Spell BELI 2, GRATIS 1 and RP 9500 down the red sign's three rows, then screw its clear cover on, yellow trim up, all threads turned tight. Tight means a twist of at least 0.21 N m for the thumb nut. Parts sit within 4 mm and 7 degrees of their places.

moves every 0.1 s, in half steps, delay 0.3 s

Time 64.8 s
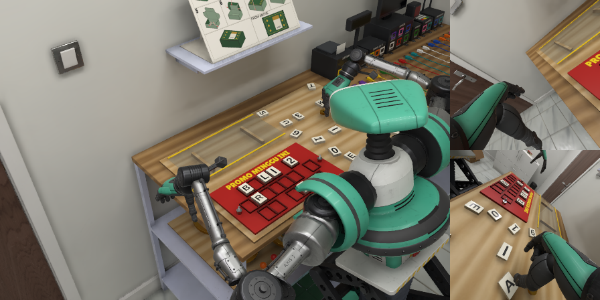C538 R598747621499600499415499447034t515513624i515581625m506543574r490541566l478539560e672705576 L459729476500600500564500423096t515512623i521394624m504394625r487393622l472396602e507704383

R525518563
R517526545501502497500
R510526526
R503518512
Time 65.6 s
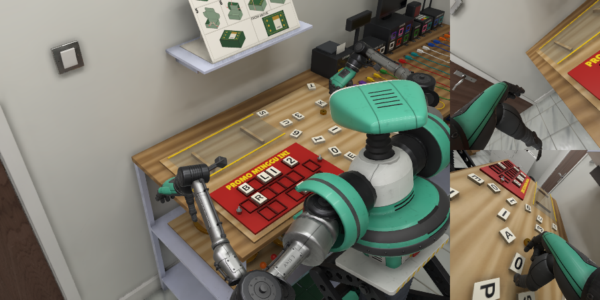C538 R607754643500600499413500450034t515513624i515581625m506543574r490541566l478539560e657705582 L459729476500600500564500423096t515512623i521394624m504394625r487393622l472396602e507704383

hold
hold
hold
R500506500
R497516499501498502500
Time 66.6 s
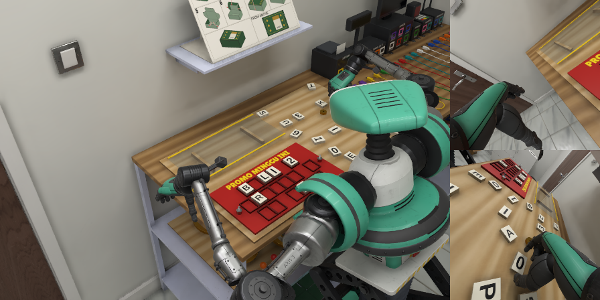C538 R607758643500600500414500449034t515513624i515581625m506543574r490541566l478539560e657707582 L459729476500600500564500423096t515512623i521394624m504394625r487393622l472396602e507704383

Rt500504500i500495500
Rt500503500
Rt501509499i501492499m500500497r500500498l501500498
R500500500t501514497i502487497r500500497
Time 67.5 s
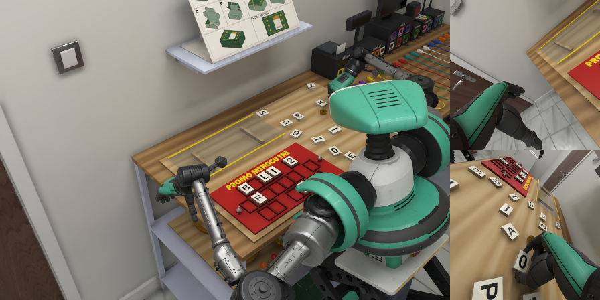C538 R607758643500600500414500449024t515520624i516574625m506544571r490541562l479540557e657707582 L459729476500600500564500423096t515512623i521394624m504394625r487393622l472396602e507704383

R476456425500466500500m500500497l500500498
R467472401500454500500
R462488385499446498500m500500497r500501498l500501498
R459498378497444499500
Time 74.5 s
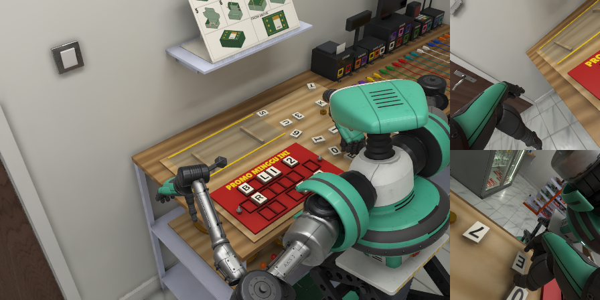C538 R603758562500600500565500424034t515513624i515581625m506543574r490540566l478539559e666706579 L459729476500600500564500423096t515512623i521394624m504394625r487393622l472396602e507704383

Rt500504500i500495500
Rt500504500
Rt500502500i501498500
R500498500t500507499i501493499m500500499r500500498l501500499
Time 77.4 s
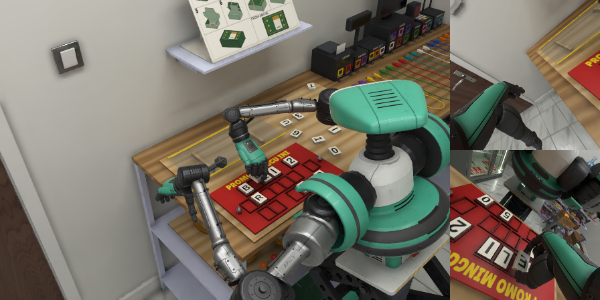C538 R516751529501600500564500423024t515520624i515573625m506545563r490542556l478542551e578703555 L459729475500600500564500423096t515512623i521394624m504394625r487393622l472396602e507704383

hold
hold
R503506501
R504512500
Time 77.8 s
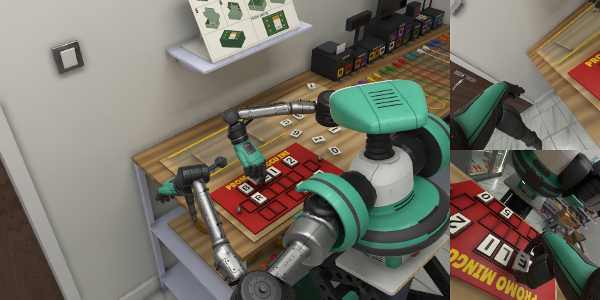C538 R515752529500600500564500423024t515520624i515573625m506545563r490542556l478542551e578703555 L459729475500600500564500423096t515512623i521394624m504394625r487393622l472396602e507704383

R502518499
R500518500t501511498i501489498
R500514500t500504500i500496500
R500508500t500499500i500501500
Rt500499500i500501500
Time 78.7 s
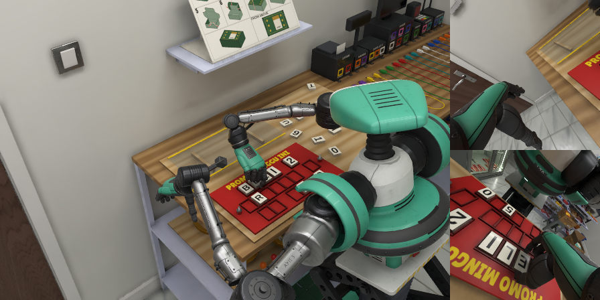C538 R515756529500600500564500423027t515518625i515574625m506545563r490542556l478542551e578705556 L459729475500600500564500423096t515512623i521394624m504394625r487393622l472396602e507704383

hold
R500498500m500499505r500500503l501498503
Rm500499506r500499504l500499503
Rm500500506r500498507l501498505
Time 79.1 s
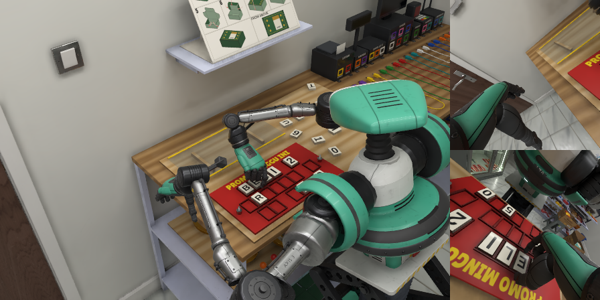C538 R515755529500600500564500423032t515515625i515579625m506545563r490542556l478542551e578705556 L459729475500600500564500423096t515512623i521394624m504394625r487393622l472396602e507704383

Rm500500506l500499502
R500498500m500500506r500500504l500500502
R500490500r500500502l500500502
R503482501r500500502
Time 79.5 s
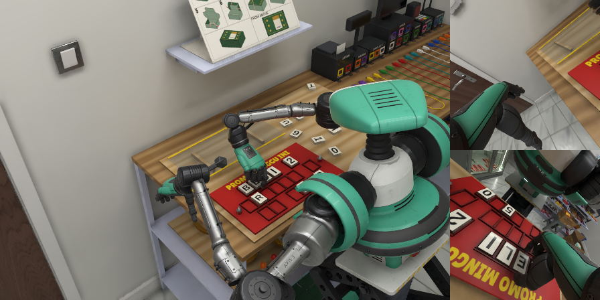C538 R515755529500600500564500423033t515514625i515580625m506544569r490540563l479540556e578705556 L459729476500600500564500423096t515512623i521394624m504394625r487393622l472396602e507704383

R510472511500506500500r500500502
R517464527500514500500t500499500i500501500l500500501e528478531
R531468552498528501500r500500501l500500501e548480555
R544478575498540501500e573490572
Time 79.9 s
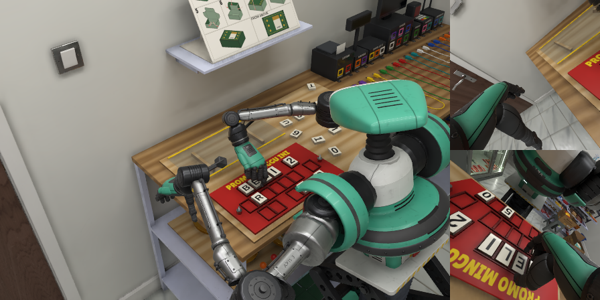C538 R516752530500600501563500422033t515514625i515580625m506544574r490540565l478540558e579704557 L459729475500600500564500423096t515512623i521394624m504394625r487393622l472396602e507704383

R555488594500548500500e594498578
R563496603499554498500l501499501e603498573
R565500606497558499500
R563498607498558501500
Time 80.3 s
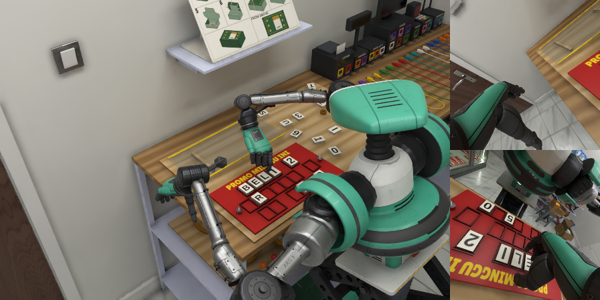C538 R524747545499600501539501408034t515513625i515580625m506544574r490540566l478540559e594701571 L459729476500600500564500423096t515512623i521394624m504394625r487393622l472396602e507704383

R565498606500558500500e605502539
R565498606500558500500e601498528
R563498607500556500500e599502518
R562502605500556500500e585500511
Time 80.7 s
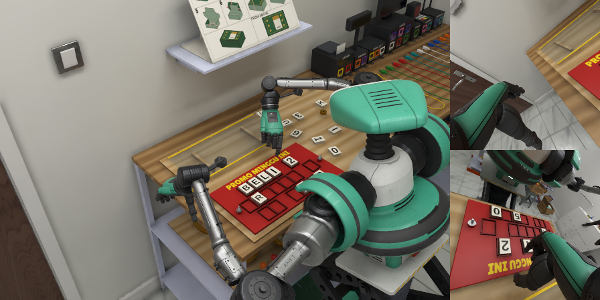C538 R538747568500600500497500400034t515513625i515580625m506544574r490540566l479539559e617701582 L459729476500600500564500423096t515512623i521394624m504394625r487393622l472396602e507704383

R557508595499550498500
R549510581500544500500
R538522562502534499500
R527524545502524499500
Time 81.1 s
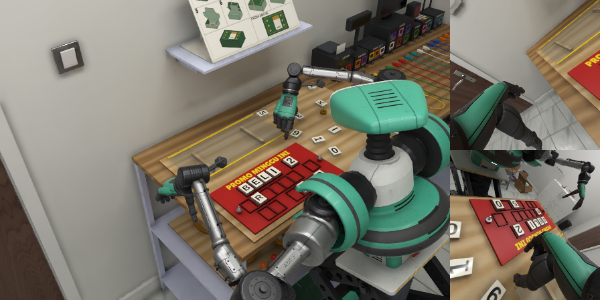C538 R551747590500600500457500410034t515513625i515580625m506544574r490540566l479539559e636702585 L459729476500600500564500423096t515512623i521394624m504394625r487393622l472396602e507704383

R516522525500512500500
R505518511500506500500
R501510502
R500504500
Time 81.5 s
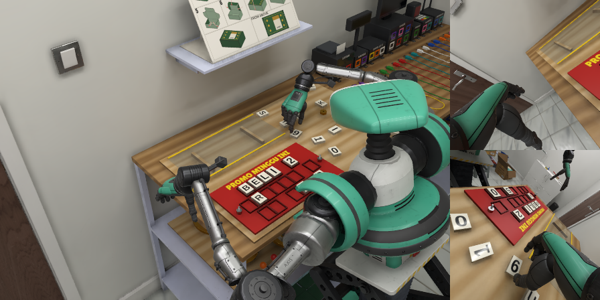C538 R558752600500600500441500419034t515513625i515580625m506544574r490540566l479539559e643704585 L459729476500600500564500423096t515512623i521394624m504394625r487393622l472396602e507704383

hold
hold
hold
R500506496500498500500
R500516496500496500500
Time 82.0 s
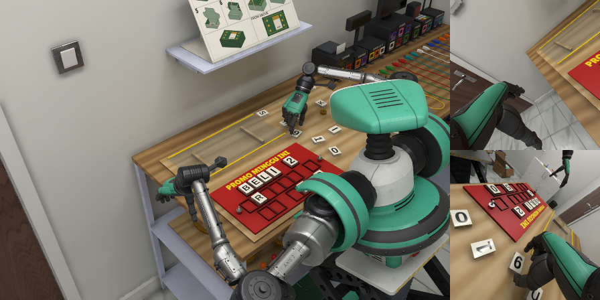C538 R558754600500600500440500420034t515513625i515580625m506544574r490540566l479539559e644705585 L459729476500600500564500423096t515512623i521394624m504394625r487393622l472396602e507704383

R501524497
R500526500t500503500i500497500
R500518500t500505500i500495500
R500510500e500496500
Rt500505500i500495500
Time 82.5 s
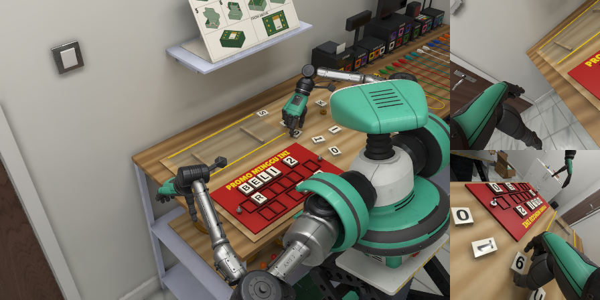C538 R558758600500600500441500419034t515513625i515580625m506544574r490540566l479539559e643707585 L459729476500600500564500423096t515512623i521394624m504394625r487393622l472396602e507704383

Rt500504500i500495500
Rt500504500
hold
Rt500509498i501492498m500500498r500500497l500500498
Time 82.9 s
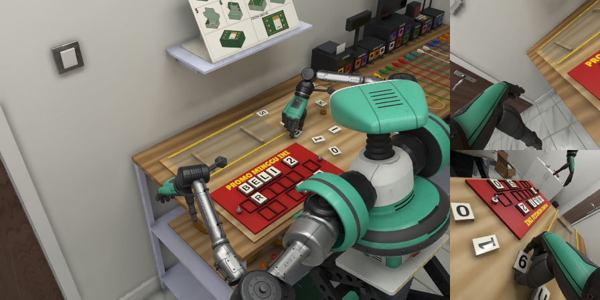C538 R558760600500600500442500419027t515517625i515575625m506544574r490540566l479539559e643706585 L459729475500600500564500423096t515512623i521394624m504394625r487393622l472396602e507704383

R499494498t501515497i502487497m500500497
R499484498i502487497m500500497r500500497l501500497
R499466494501496502500t501515497i501486497m500500497r500500497l501501497
R500454485501492502500i501486497m500500497r500500497
R496450462500484500500m500500497r500500497l500500498
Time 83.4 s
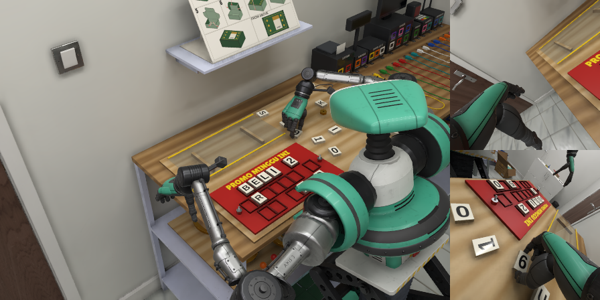C538 R558758600500600500441500419024t515519624i515573625m506544571r490540564l479539557e643706585 L459729476500600500564500423096t515512623i521394624m504394625r487393622l472396602e507704383

R493454437499474498500m500500497r500500497l500500498
R488470413499462498500e480486500
R485484397500452500500m500500497r500501497l500501498e474488501
R485494388500450500500e470496501
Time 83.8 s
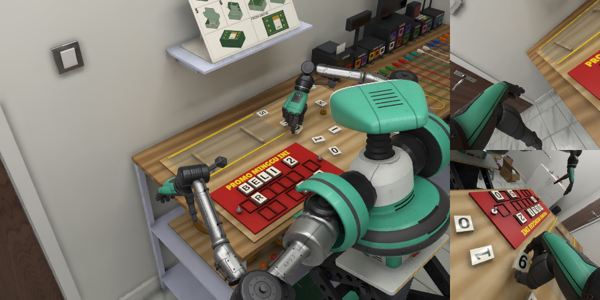C538 R557749592500600500452500412024t515519624i514573625m506544568r490540560l479540554e643703585 L459729476500600500564500423096t515512623i521394624m504394625r487393622l472396602e507704383

R486500385500450500500m500500497l500501498e461500501
R485498388498450501500m500501498r499501498e453496498
R487500387497450499500e443496496
R485500388499450498500e435498493
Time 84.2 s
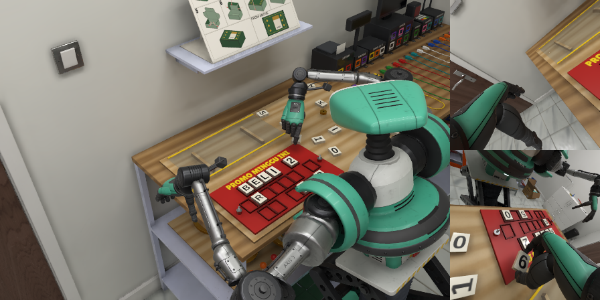C538 R554747569500600501486501401024t515519624i514573625m506544565r491541557l479541552e636701585 L459729476500600500564500423096t515512623i521394624m504394625r487393622l472396602e507704383

R485502388500450500500m500500499r500502499l500501499e429498489
R485500388500450500500e422498484
R486500390500450500500e418496476
R488502398498456501500e421500473
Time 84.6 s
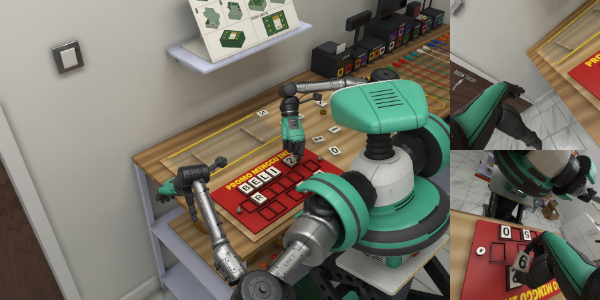C538 R551747545500600500523501403025t515519624i514573625m506545563r490542556l478541551e622701583 L459729476500600500564500423096t515512623i521394624m504394625r487393622l472396602e507704383

R490506412498462501500e432504472
R493514433499470498500e444510475
R492516451500478500500e459506479
R497518470498486501500e476506487
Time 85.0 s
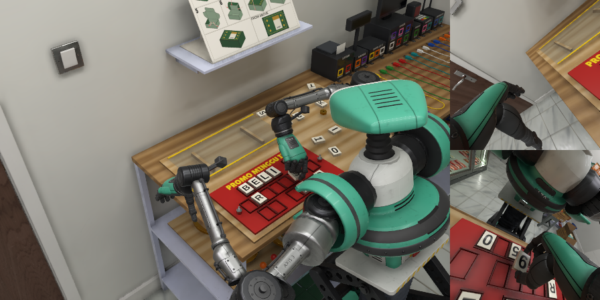C538 R548748523500600500554500416024t515519624i514573625m506545562r490543555l478542550e606700578 L459729475500600500564500423096t515512623i521394624m504394625r487393622l472396602e507704383

R500514485
R500508496
R500504500500500500500
hold
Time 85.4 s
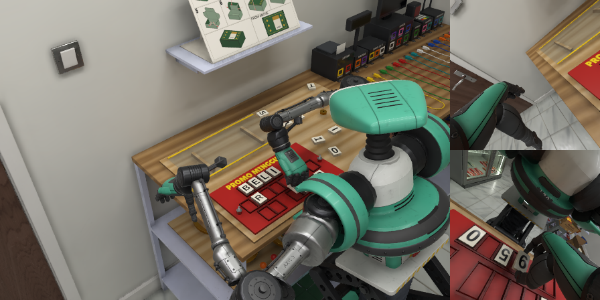C538 R547751515500600500564500423024t515519624i514573625m506545562r490543555l478542550e599702575 L459729475500600500564500423096t515512623i521394624m504394625r487393622l472396602e507704383

hold
hold
R500506500500498500500
R502512499500496500500
R502518499
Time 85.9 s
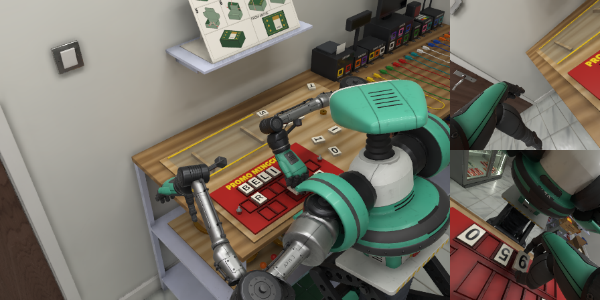C538 R547752515500600500564500423024t515519624i514573625m506545562r490543555l478542550e599702575 L459729475500600500564500423096t515512623i521394624m504394625r487393622l472396602e507704383

R502520499t501511498i502489498
R500514500t500504500i501496500
R501506502t500499500i500501500
R500502500t500499500i499501500
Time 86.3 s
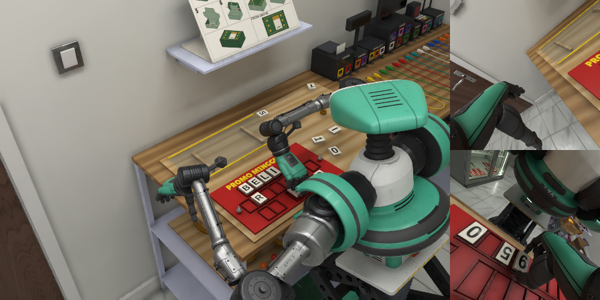C538 R547755515500600500565500424024t515519624i514573625m506545562r490543555l478542550e599703575 L459729475500600500564500423096t515512623i521394624m504394625r487393622l472396602e507704383

Rt500501500i499500500
R500498500t500500499i500501500
R500496500t500497500i500504500
R500496500t500496500i500505500
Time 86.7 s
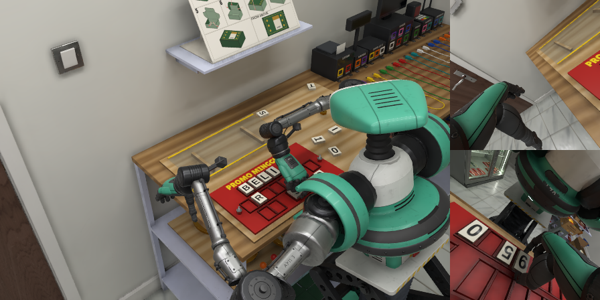C538 R547756515500600500565500424027t515518624i514575625m506545562r490543555l478542550e599704575 L459729475500600500564500423096t515512623i521394624m504394625r487393622l472396602e507704383

Ri500503500
hold
Rm500499504r500499502l500499501
Rm500498507r500498506l501498505
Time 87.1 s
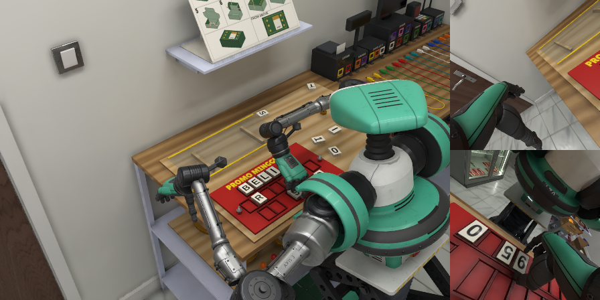C538 R547755515500600500565500424032t515514624i514579625m506545562r490543555l478542550e599704575 L459729475500600500564500423096t515512623i521394624m504394625r487393622l472396602e507704383

Rm500498508r500498505l500498504
R500498500m500500506r500497504l501498506
R502490499i501501500m500501505r500498504
R503482501l501500504
R508472512500502500500l500500502
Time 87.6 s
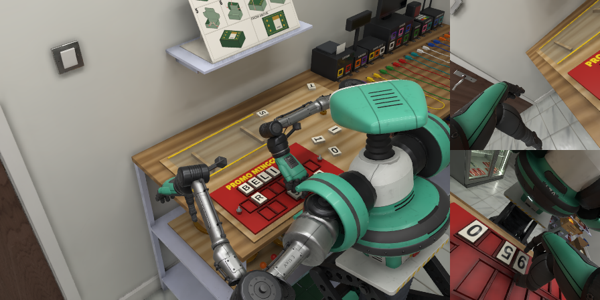C538 R547755515500600500565500424032t515514624i514579625m506543570r490541561l478540554e599704575 L459729475500600500564500423096t515512623i521394624m504394625r487393622l472396602e507704383

R515466526500508500500t500503500i500497500m500500501r500501503l500500502e529480515
R527470549500516500500t500505500i500495500e555484527
R539478570500520500500e575490533
R550488589500524500500t500504500i500496500r500501500e594500536
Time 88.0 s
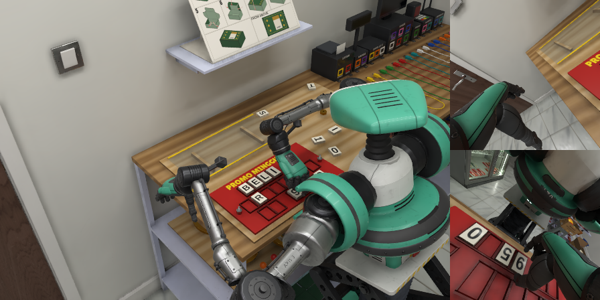C538 R548751517500600500564500423033t515514624i515580625m506544574r490539564l479539559e602702576 L459729475500600500564500423096t515512623i521394624m504394625r487393622l472396602e507704383

R557494599500528500500t500501500i500499500e607502532
R559500603499530498500t500503500i500497500e610504524
R559498603499530498500t501500500i500501500e605502513
R559500603502530499500t500499500r500499500e599504504
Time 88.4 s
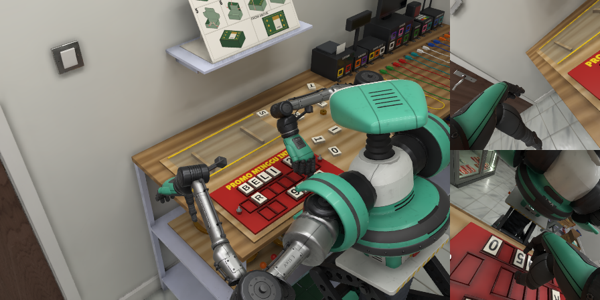C538 R557747533499600500551500414025t515519624i515574625m506543574r490540566l479539560e622701583 L459729476500600500564500423096t515512623i521394624m504394625r487393622l472396602e507704383

R559500603502530499500t500499500i500501500e594506498
R557500604502530499500e581506493
R557500604501530497500e570504489
R557500604500530500500e567506487
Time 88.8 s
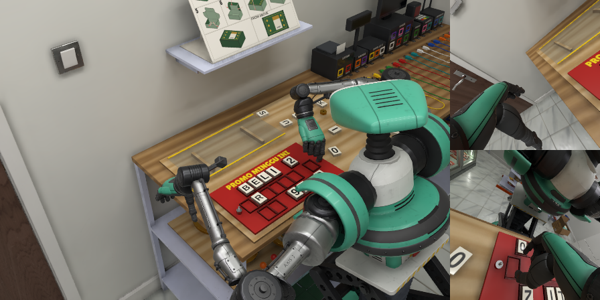C538 R570747555499600500530500405025t515519624i515575625m506544574r490540566l479539560e644702585 L459729475500600500564500423096t515512623i521394624m504394625r487393622l472396602e507704383

R559500603500530500500e556506487
R558500601502530499500e547504487
R556498602502530499500e532502489
R557498604502530499500e523500492
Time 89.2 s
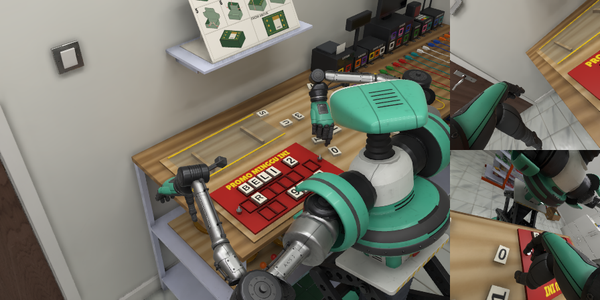C538 R582747578499600499507499400025t515519624i515575625m506544574r490540566l479539560e658703582 L459729475500600500564500423096t515512623i521394624m504394625r487393622l472396602e507705383

R559498603502530499500e516498492
R559500603502530499500e507500497
R555500600500530500500e496498502
R549502592502528499500
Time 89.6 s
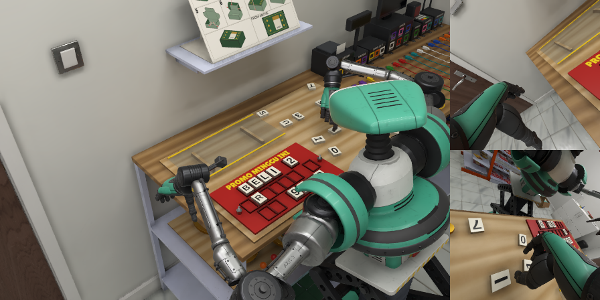C538 R595747600500600500485500401025t515519624i515575625m506544574r490540566l479539560e664704580 L459729475500600500564500423096t515512623i521394624m504394625r487393622l472396602e507704383

R543498582502524499500
R535498565502518499500
R525498548502514499500
R515498533502508499500
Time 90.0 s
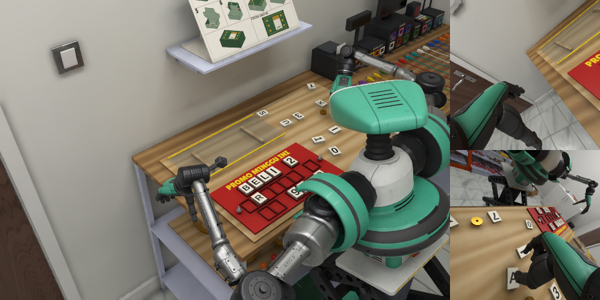C538 R607747620500600500464499407025t515519624i515575625m506544574r490540566l479539560e662704581 L459729476500600500564500423096t515512623i521394624m504394625r487393622l472396602e507705383

R509500520502504499500
R503500507502502499500
hold
R500498500
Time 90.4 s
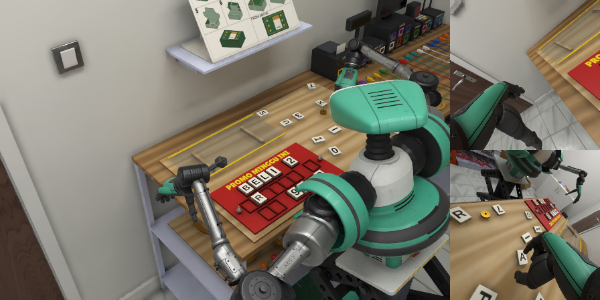C538 R612747630500600500455500411025t515519624i515575625m506544574r490540566l479539560e658704582 L459729476500600500564500423096t515512623i521394624m504394625r487393622l472396602e507705383

hold
B500499500
B500491500
B500477500
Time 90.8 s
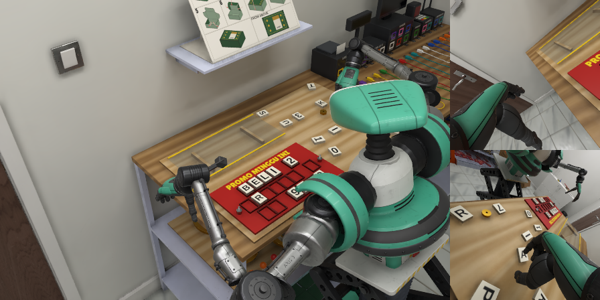C538 R612747631500600500455500411025t515519624i515575625m506544574r490540566l479539560e658703582 L459729475500600500564500423096t515512623i521394624m504394625r487393622l472396602e507705383

B501464499
B501459499
B501463499
B500476500
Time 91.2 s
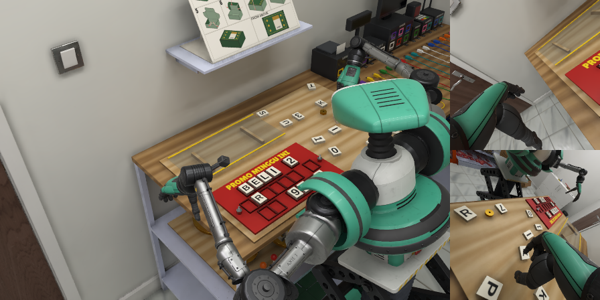C538 R618746635500600501455501411025t515519624i515575625m506544574r490540566l479539560e665703587 L465729480500600500564500423096t515512623i521394624m504394625r487393622l472396602e513705388

hold
hold
hold
hold
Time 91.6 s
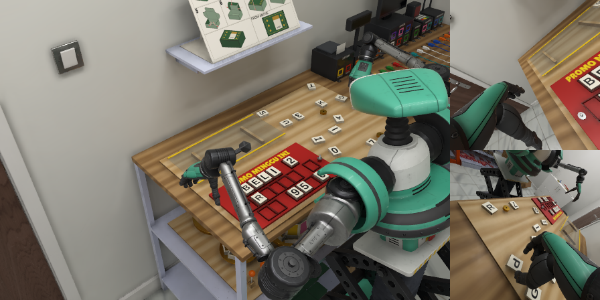C538 R628748644499600500454500411025t515519624i515575625m506544574r490540566l479539560e673704595 L475728490499600499564500423096t515512623i521394624m504394625r487393622l472396602e522705396

hold
hold
hold
hold
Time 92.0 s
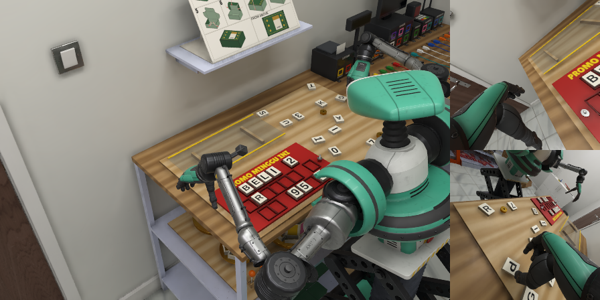C538 R627747643500600500455500411025t515519624i515575625m506544574r490540566l479539560e673703594 L474729488500600500564500423096t515512623i521394624m504394625r487393622l472396602e521705395

hold
hold
R503508501
R503516501
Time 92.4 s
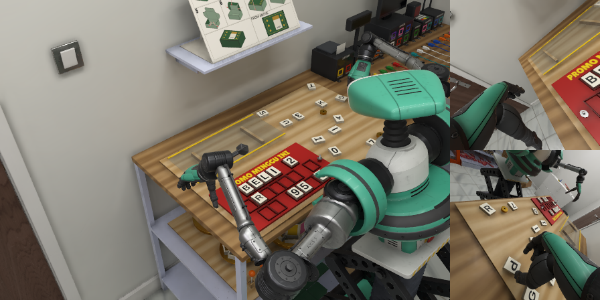C538 R627747643500600500454500411025t515519624i515575625m506544574r490540566l479539560e673703594 L474729488500600500564500423096t515512623i521394624m504394625r487393622l472396602e521705395

R501524502
R501528502
R501524502
R503516501
